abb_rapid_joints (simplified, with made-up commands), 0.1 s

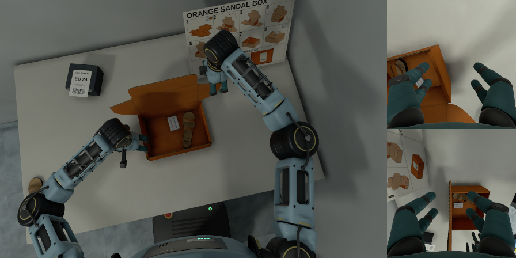R joints 85 21 -71 59 77 -101 -150, 595 -151 265, 0 0 -100, -99 -11 0, 56, tips 19 -36 131, 19 36 132, -19 37 131, -19 -36 131. L joints 47 41 -57 109 61 -101 -43, 439 161 134, 1 -1 -100, 15 99 -1, 80, tips 19 48 131, 19 -48 131, -19 -48 131, -19 48 131. Torso joints 721. Base. Camera 251 -38 1118, 22 -3 -98, -13 -99 0
T_ROB_R: MoveAbsJ [84.5,20.7,-71.4,59.4,76.9,-101.4,-149.6], v10, fine, tool0;
T_ROB_R: g_MoveTo 55.9;
T_ROB_R: Set_thumb [18.6,-35.9,131.2];
T_ROB_R: Set_index [18.6,36.2,131.5];
T_ROB_R: Set_middle [-18.6,36.6,131.3];
T_ROB_R: Set_ring [-18.6,-36.0,131.3];
T_ROB_L: MoveAbsJ [47.4,40.9,-56.9,109.0,60.9,-100.5,-42.8], v10, fine, tool0;
T_ROB_L: g_MoveTo 79.7;
T_ROB_L: Set_thumb [19.0,47.9,131.3];
T_ROB_L: Set_index [18.6,-48.0,131.1];
T_ROB_L: Set_middle [-18.6,-47.7,131.3];
T_ROB_L: Set_ring [-18.6,47.7,130.7];
Set_torso [720.8];
Set_base [0.0,0.0,0.0];

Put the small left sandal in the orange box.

T_ROB_R: MoveAbsJ [84.5,20.7,-71.5,59.5,76.9,-101.4,-149.6], v10, fine, tool0;
T_ROB_R: g_MoveTo 56.1;
T_ROB_R: Set_thumb [18.6,-35.7,131.1];
T_ROB_R: Set_index [18.6,35.8,131.5];
T_ROB_R: Set_middle [-18.6,36.4,131.3];
T_ROB_R: Set_ring [-18.6,-35.6,131.3];
T_ROB_L: MoveAbsJ [42.2,53.8,-52.7,116.1,64.6,-97.6,-44.5], v600, fine, tool0;
T_ROB_L: g_MoveTo 80.0;
T_ROB_L: Set_index [18.6,-48.6,130.8];
T_ROB_L: Set_middle [-18.6,-47.6,131.4];
T_ROB_L: Set_ring [-18.6,48.1,130.7];
